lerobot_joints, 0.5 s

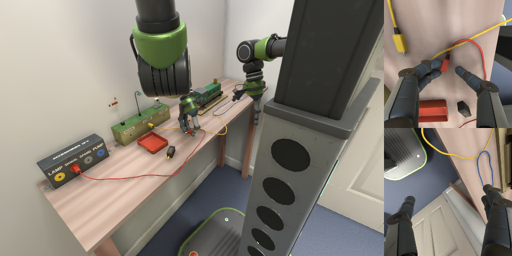R joints 4 -44 123 3 -100 18, 178 -243 84, 28 -17 -94, 89 -32 32, 126, tips 0 -75 146, 12 74 147, -12 74 147. L joints -42 6 72 22 -112 39, 310 -36 18, 0 4 -100, -99 11 0, 26, tips 0 23 145, 12 -21 147, -12 -21 146. Torso joints 816. Base. Camera -183 396 464, 62 -56 -55, -69 -72 -5
{"right_j1.pos": 3.8, "right_j2.pos": -43.6, "right_j3.pos": 122.6, "right_j4.pos": 3.0, "right_j5.pos": -100.1, "right_j6.pos": 17.7, "right_grip.pos": 100, "right_thumb_x.pos": 0.0, "right_thumb_y.pos": -74.9, "right_thumb_z.pos": 145.6, "right_index_x.pos": 11.5, "right_index_y.pos": 73.7, "right_index_z.pos": 146.7, "right_middle_x.pos": -11.5, "right_middle_y.pos": 73.7, "right_middle_z.pos": 146.7, "left_j1.pos": -42.4, "left_j2.pos": 6.2, "left_j3.pos": 71.9, "left_j4.pos": 22.4, "left_j5.pos": -111.5, "left_j6.pos": 38.8, "left_grip.pos": 21, "left_thumb_x.pos": 0.0, "left_thumb_y.pos": 22.5, "left_thumb_z.pos": 145.3, "left_index_x.pos": 11.5, "left_index_y.pos": -20.9, "left_index_z.pos": 147.2, "left_middle_x.pos": -11.5, "left_middle_y.pos": -21.2, "left_middle_z.pos": 146.4, "t1.pos": 815.8, "forward.pos": 0.0, "left.pos": 0.0, "turn_left.pos": 0.0}

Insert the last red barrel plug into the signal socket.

{"right_j1.pos": 3.8, "right_j2.pos": -43.6, "right_j3.pos": 122.6, "right_j4.pos": 3.0, "right_j5.pos": -100.1, "right_j6.pos": 17.7, "right_grip.pos": 100, "right_thumb_x.pos": 0.0, "right_thumb_y.pos": -74.8, "right_thumb_z.pos": 145.6, "right_index_x.pos": 11.5, "right_index_y.pos": 73.6, "right_index_z.pos": 146.7, "right_middle_x.pos": -11.5, "right_middle_y.pos": 73.6, "right_middle_z.pos": 146.7, "left_j1.pos": -43.3, "left_j2.pos": 7.0, "left_j3.pos": 70.9, "left_j4.pos": 17.4, "left_j5.pos": -113.5, "left_j6.pos": 30.8, "left_grip.pos": 21, "left_thumb_x.pos": 0.0, "left_thumb_y.pos": 23.1, "left_thumb_z.pos": 145.7, "left_index_x.pos": 11.5, "left_index_y.pos": -21.9, "left_index_z.pos": 146.3, "left_middle_x.pos": -11.5, "left_middle_y.pos": -20.8, "left_middle_z.pos": 146.4, "t1.pos": 815.8, "forward.pos": 0.0, "left.pos": 0.0, "turn_left.pos": 0.0}
